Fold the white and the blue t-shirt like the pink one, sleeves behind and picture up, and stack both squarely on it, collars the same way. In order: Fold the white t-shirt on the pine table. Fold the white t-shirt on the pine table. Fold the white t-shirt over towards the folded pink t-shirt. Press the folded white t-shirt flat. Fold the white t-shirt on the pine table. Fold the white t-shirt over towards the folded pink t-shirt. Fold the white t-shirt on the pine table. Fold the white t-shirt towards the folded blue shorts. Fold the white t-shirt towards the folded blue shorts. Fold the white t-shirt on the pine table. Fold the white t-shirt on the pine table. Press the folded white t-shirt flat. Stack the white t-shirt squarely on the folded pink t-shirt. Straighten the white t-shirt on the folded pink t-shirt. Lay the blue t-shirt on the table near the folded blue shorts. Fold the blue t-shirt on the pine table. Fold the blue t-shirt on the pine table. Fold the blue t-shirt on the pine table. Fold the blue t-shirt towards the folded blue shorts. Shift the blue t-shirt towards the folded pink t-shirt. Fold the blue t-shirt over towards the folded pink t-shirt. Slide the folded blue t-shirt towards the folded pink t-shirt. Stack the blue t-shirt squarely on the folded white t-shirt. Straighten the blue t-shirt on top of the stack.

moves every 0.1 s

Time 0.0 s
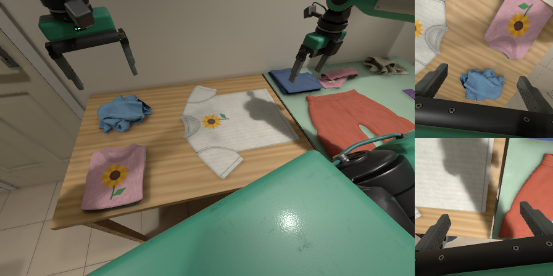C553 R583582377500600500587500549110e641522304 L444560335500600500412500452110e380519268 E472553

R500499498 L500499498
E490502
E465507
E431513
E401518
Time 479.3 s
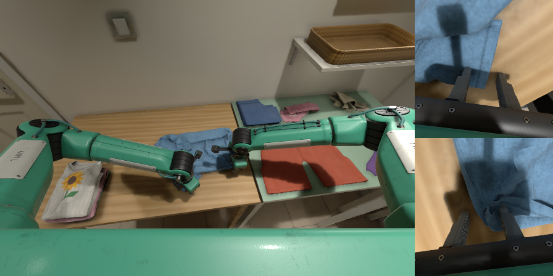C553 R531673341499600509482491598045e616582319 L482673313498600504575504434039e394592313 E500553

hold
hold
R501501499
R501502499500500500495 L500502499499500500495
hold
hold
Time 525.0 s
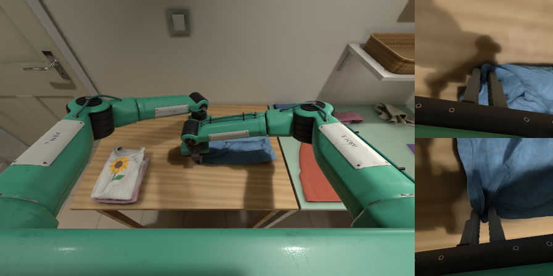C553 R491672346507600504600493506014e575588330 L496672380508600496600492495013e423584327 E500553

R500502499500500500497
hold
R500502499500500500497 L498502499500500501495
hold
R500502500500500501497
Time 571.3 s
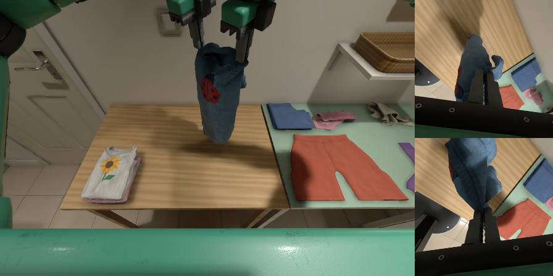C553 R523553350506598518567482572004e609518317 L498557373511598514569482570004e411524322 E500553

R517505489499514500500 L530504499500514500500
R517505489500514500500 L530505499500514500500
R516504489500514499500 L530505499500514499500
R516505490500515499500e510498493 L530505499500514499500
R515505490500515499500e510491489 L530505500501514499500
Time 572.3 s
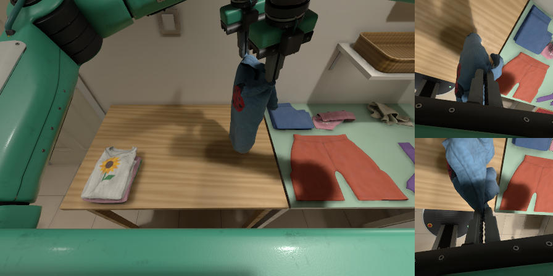C553 R541561341516598512594481530004e621515308 L531564374518598505594481527003e439530329 E500553

R517509493500513498500 L531509499501513498500
R517510494500512498500 L531510499500512498500
R517512495500511498500 L530512499499511498500
R517515496499510498500 L529515498499510498500
R516516496499509498500 L526517497499509498500
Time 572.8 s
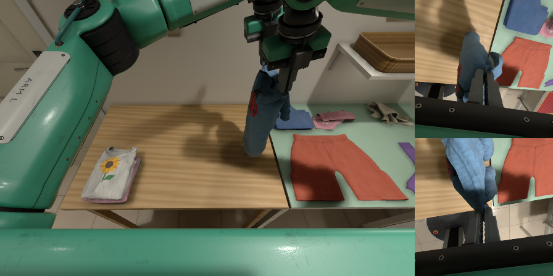C553 R551567339521597507597478509004e627519305 L548571374522597500597478507003e455535329 E500553

R513514497499507498500 L520514498500507498500
R509510498499505498500 L514510498500505498500
R503504498 L507504498
R499500498500501500500
hold
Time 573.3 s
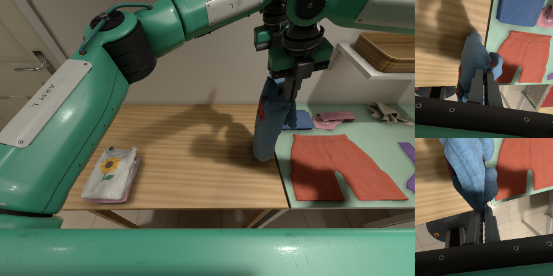C553 R556572339524597504597476502004e630521304 L555576374524597497597476499003e462539329 E500553

R499499499
hold
hold
R498499499 L498499498
L497499498
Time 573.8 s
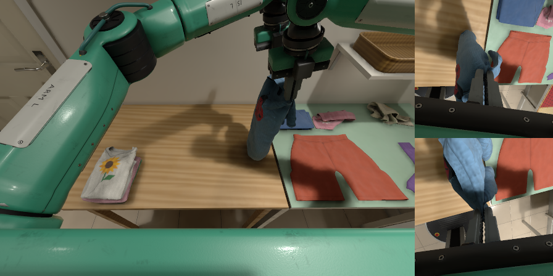C553 R556572339524597504597476502004e630521304 L555576374524597497597476500003e462539329 E500553

hold
R498499499
hold
hold
L498498499
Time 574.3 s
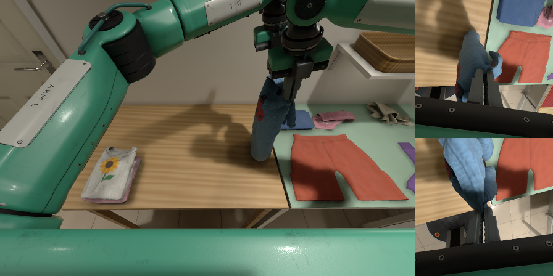C553 R555572339524597504597476502004e630521304 L554576374524597497597476500003e461539329 E500553

hold
hold
hold
hold
hold
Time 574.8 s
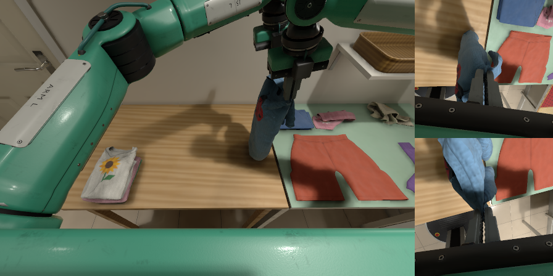C553 R555572339524597504597476502004e630521304 L554576374524597497597476500003e461539329 E500553

hold
hold
hold
hold
hold
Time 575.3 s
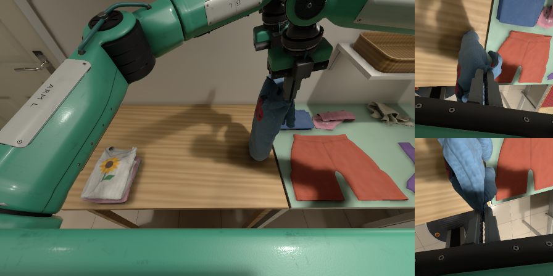C553 R555572339524597504597476502004e630521304 L554576374524597497597476500003e461539329 E500553

hold
hold
hold
hold
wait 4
R499502499e499502500 L499502498e504504499
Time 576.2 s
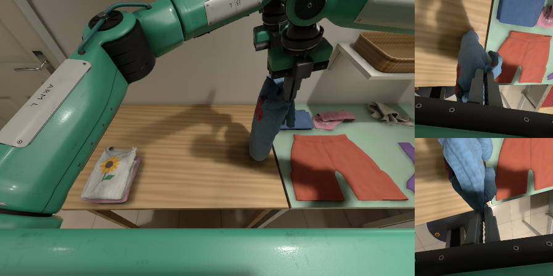C553 R555572339524597504597476502004e630521304 L554576374524597497597476500003e461539329 E500553

R499509499e499509500 L499509498e504511499
R499516498e499517501 L499516499e504518499
R499517499e499520501 L499518499e504520500
R499513499e499516501 L499514499e503517500
R499506499
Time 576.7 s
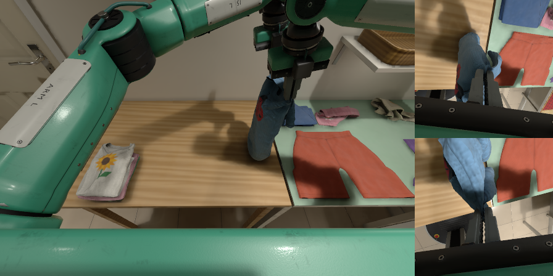C553 R555572339524597504597476502004e629521303 L554576374524597497597476500003e461538329 E500553

hold
R498499498
L498500498
hold
hold
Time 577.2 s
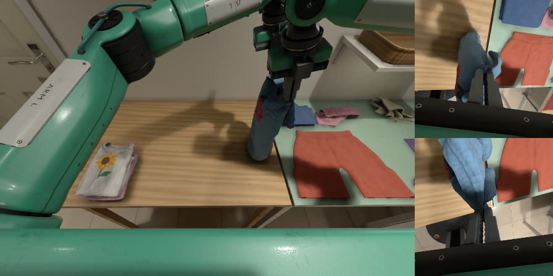C553 R555573339524597504597476502004e629521304 L554576374524597497597476499003e461538329 E500553

L499499499
hold
R497499498 L497499498
R492501499 L492501498
R486504499 L485504499
